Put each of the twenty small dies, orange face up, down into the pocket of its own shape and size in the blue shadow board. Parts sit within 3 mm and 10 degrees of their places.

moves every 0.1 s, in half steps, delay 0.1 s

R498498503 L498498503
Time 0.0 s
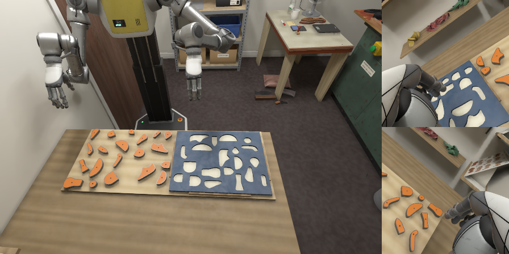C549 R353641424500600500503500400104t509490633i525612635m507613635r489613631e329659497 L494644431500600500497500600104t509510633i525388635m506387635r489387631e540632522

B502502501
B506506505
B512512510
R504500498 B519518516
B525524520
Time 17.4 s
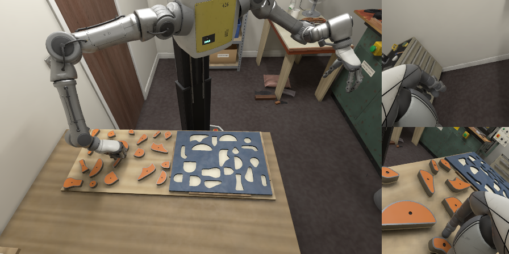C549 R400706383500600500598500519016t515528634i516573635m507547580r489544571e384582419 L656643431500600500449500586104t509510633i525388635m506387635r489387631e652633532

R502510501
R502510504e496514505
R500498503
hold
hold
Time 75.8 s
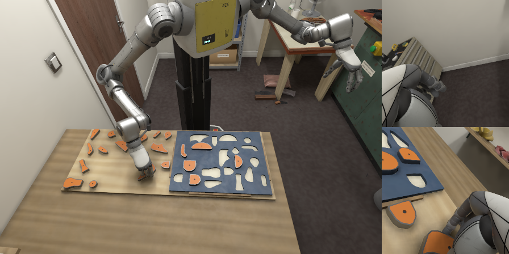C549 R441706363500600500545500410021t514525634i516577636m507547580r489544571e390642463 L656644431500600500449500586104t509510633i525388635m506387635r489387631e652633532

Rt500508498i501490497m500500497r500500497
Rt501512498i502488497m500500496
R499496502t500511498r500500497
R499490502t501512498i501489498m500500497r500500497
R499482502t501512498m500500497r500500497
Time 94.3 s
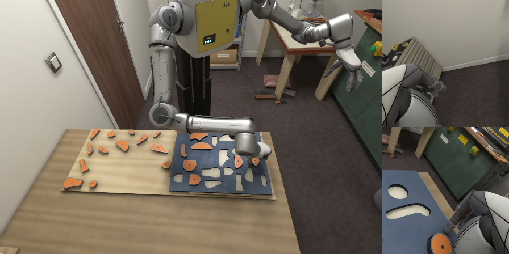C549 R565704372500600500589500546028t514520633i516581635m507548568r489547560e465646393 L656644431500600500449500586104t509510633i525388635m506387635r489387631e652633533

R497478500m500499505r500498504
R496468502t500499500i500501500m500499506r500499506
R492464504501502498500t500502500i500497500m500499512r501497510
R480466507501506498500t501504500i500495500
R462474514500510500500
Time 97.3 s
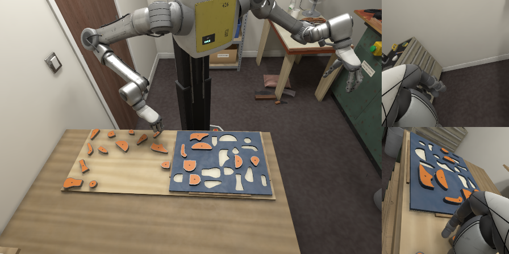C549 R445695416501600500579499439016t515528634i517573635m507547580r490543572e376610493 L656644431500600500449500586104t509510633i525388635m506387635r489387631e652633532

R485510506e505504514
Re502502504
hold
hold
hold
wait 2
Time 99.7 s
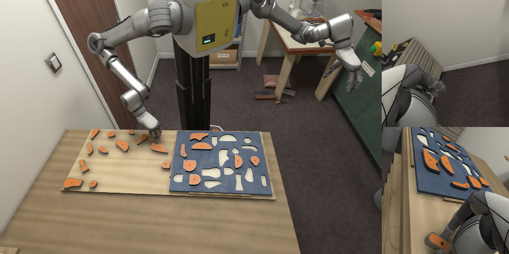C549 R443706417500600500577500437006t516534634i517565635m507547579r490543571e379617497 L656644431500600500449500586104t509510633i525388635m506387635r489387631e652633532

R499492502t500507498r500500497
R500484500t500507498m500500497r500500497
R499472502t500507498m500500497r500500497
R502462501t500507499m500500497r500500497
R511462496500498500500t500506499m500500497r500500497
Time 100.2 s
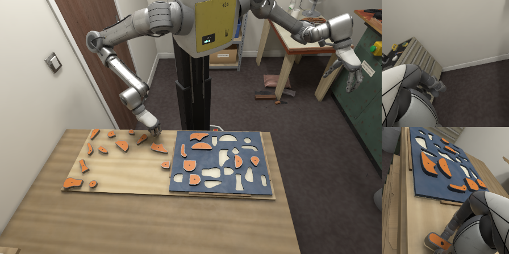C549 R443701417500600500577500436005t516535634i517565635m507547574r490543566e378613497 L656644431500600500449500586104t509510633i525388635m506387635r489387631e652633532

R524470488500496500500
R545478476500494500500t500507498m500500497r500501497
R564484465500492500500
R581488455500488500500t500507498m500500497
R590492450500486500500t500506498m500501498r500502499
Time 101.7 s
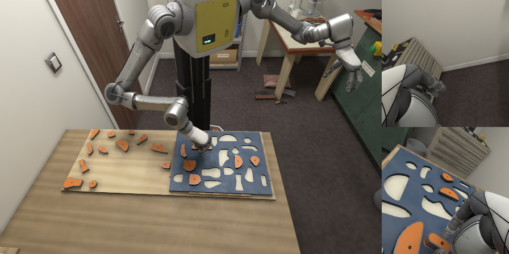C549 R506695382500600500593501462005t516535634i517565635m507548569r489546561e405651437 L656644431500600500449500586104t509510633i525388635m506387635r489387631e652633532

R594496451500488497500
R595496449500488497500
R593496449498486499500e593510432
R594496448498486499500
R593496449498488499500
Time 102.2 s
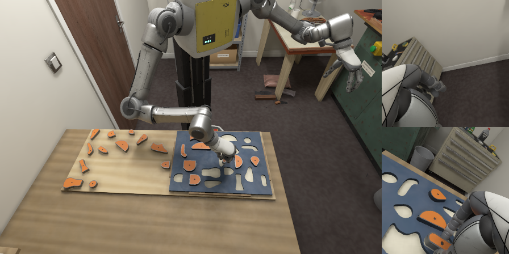C549 R531695368500600500597501475005t516535634i517565635m507548569r489546561e428655416 L656644431500600500449500586104t509510633i525388635m506387635r489387631e652633532

R593496449498488499500
R594496451498488499500
R591496451500488497500
R585498453500488497500
R577504457498490499500
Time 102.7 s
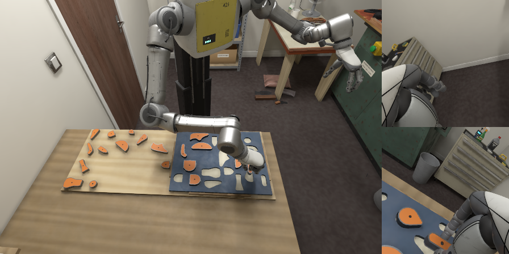C549 R557695354500600501599500486005t516535634i517565635m507548569r489546561e453651400 L656644431500600500449500586104t509510633i525388635m506387635r489387631e652633533

R560508467497492498500
R544514475497494498500
R526518485498496499500
R512516491
R502510497
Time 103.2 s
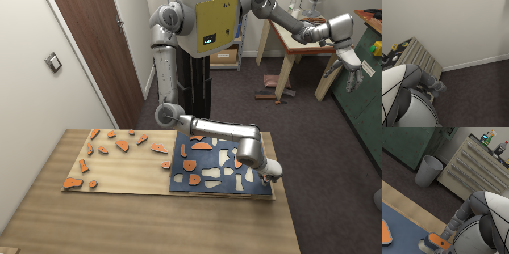C549 R570699346500600500600500493005t516535634i517565635m507548569r489546561e471647393 L657644431500600500449500586104t509510633i525388635m506387635r489387631e652633533

hold
hold
hold
hold
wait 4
R496500502501500498500
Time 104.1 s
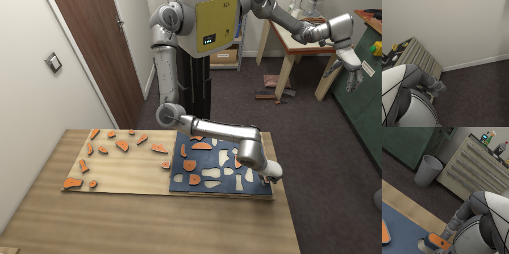C549 R570700346500600500600500492005t516535634i517565635m507548569r489546561e472647394 L656644431500600500449500586104t509510633i525388635m506387635r489387631e652633533

R496504502504500495500
R496508502505500494500
R496508502505500494500
R496508502504500495500
R496510502
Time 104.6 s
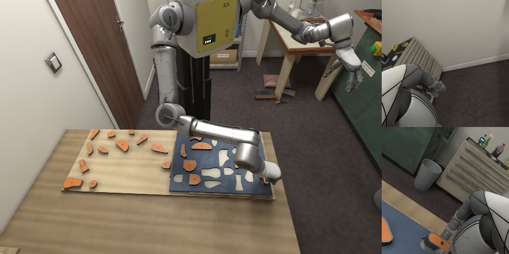C549 R570702346504600504600496492005t516535634i517565635m507548569r489546561e471648395 L656644431500600500449500586104t509510633i525388635m506387635r489387631e652633533

R498510503
R499506502
hold
hold
Rt500505499
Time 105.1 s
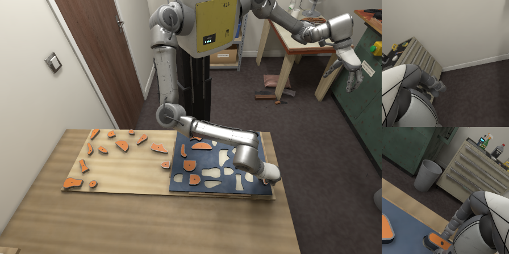C549 R570704346505600504600496492005t516535634i517565635m507548569r489546561e472648395 L656644431500600500449500586104t509510633i525388635m506387635r489387631e652633533

Rt500502499i500498499
Rt500499500i500501500
hold
Rt500499500i500501500
Rt500499500i500501500
Rt500497500i500502500
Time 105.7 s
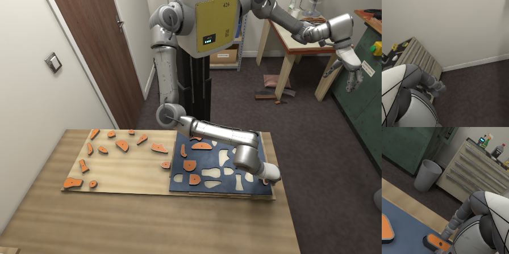C549 R570704346505600504600496492007t516534634i517567635m507548569r489546561e472648395 L656644431500600500449500586104t509510633i525388635m506387635r489387631e652633533

hold
Rt500497500
hold
Rt500498500
R498492503
R496484502
R497474500t500501501i499502500m500500502r500499504
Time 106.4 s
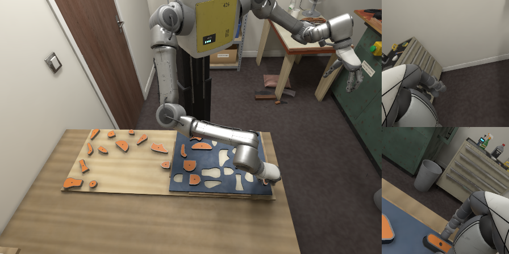C549 R570703346505600504600496492012t515530633i517569635m507548569r489546561e472648395 L656644431500600500449500586104t509510633i525388635m506387635r489387631e652633533

R497466500t500499501i500503500m500501505r500499506
R488464503t499496500i499506500m499500505
R472468507t499492500i500509500m499498508r500499505
R448476513502502501500t499489500i500511500m500498505r500499504
R426482519502506501500t498489500i500511500m500499504
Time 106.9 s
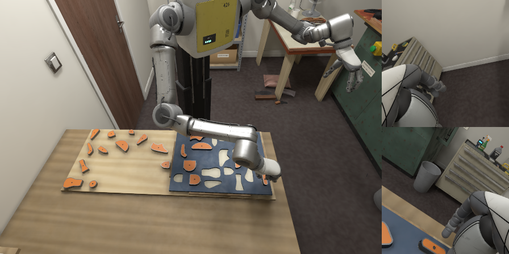C549 R568696347505600503600496492018t515527634i516575635m507548575r490545568e467647394 L657644431500600500449500586104t509510633i525388635m506387635r489387631e652633533

R408488523500508500500t498488500i500511500m500500502r500499502
R394492525500508500500t498489500i500511500m500500502
R388496526502508501500t499490500i500509500
R387500528502508501500
R387500528502508501500
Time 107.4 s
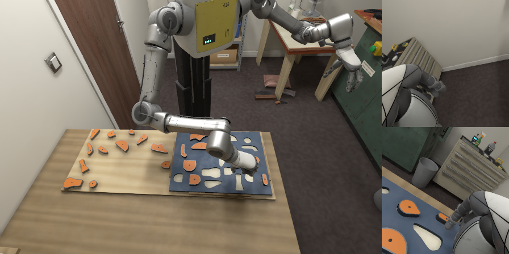C549 R544693353504600503599496485043t512510634i516592635m507547580r490543571e443649400 L656644431500600500449500586104t509510633i525388635m506387635r489387631e652633533

R388500526500508503500e407494548
R390500527500508503500e410488550
R388502529502508501500
R387500528500508500500
R387500528500510500500
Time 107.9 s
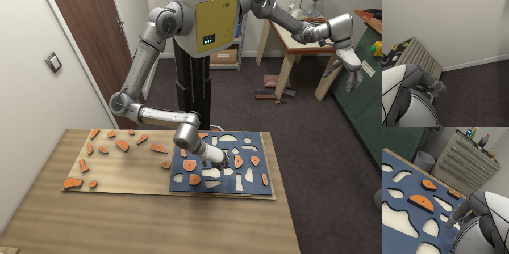C549 R514693360503600502597497478047t511507634i516594635m507547580r490543571e416646414 L656644431500600500449500586104t509510633i525388635m506387635r489387631e652633533

R390500527500510503500
R390500527500508503500
R390500527502508501500
R390500527502508501500e433450563
R388500529500508503500
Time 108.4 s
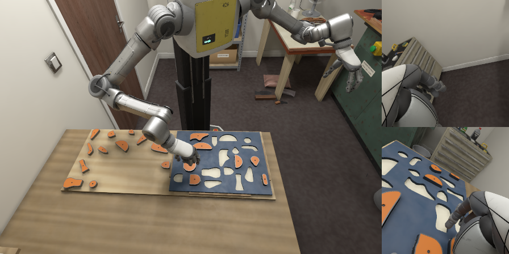C549 R484693367503600501595497470047t511507634i516594635m507547580r490543571e394634431 L656644431500600500449500586104t509510633i525388635m506387635r489387631e652633532

R390500527500508503500
R390500527499508502500
R390500527500510500500
R390500527502510501500
R391500529500508503500e471450556
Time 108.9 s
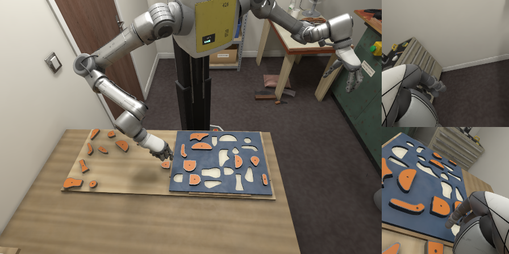C549 R452693375503600501592497461048t511507634i516594635m507547580r490543571e377614451 L656644431500600500449500586104t509510633i525388635m506387635r489387631e652633532

R391498529500508503500e475454556
R390500527500508503500e481462556
R390500527500508503500
R391500529500508503500
R391500529500508503500
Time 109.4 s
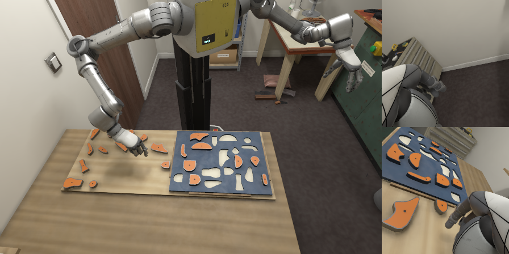C549 R425693381502600500589498455047t511507634i516594635m507547580r490543571e372606464 L656644431500600500449500586104t509510633i525388635m506387635r489387631e652633532

R390498527502510501500
R388500529502510501500
R391500529500508503500
R398500526500508503500
R408502523500508503500
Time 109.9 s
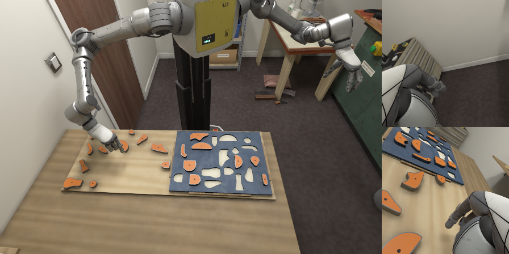C549 R395693389501600500585499448047t511507634i516594635m507547580r490543571e372605478 L656644431500600500449500586104t509510633i525388635m506387635r489387631e652633532

R424506521502506501500
R442508517502504501500
R463510510
R478512506500502503500
R491508506
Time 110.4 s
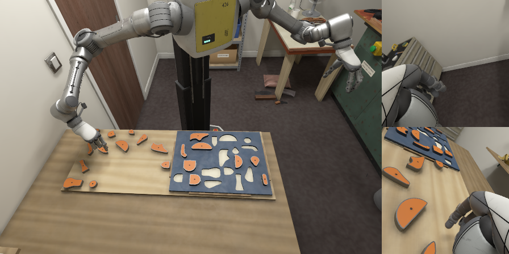C549 R377695393501600500583500444047t511507634i516594635m507547580r490543571e373607481 L656644431500600500449500586104t509510633i525388635m506387635r489387631e652633532

hold
R500498503500500500500
hold
hold
R502512504e501504498
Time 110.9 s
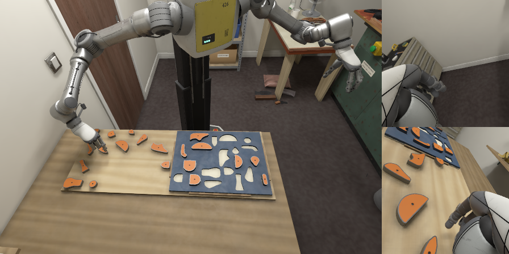C549 R376696394500600500582500443047t511507634i516594635m507547580r490543571e373608480 L656644431500600500449500586104t509510633i525388635m506387635r489387631e652633532

R504528505e504514495
R504536505e506522495
R502536504e508524493
R500528503e506518495
R500518503e504512495
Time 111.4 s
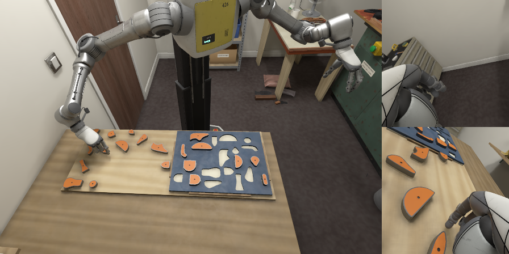C549 R376704394500600500582500443047t511507634i516594635m507547580r490543571e374612479 L656643431500600500449500586104t509510633i525388635m506387635r489387631e652633532

Re501506498
R500500503
hold
Ri500499500
Rt501503500i500496500
Rt501506500i500492500
Rt502509500i500495500
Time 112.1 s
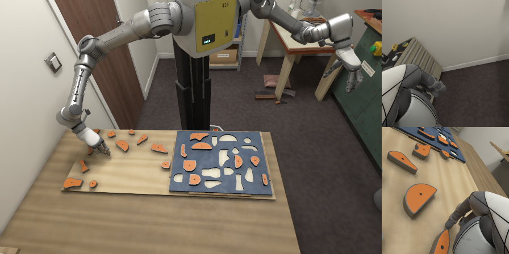C549 R376706394500600500582500443047t511507634i516593635m507547580r490543571e375614479 L656643431500600500449500586104t509510633i525388635m506387635r489387631e652633532

Rt501509500i500495500
Rt500499500i500499500
Rt499501500i500493500m500500499r500500499
Rt500505499i501489499m500500496r500500497
Rt500507499i501491499
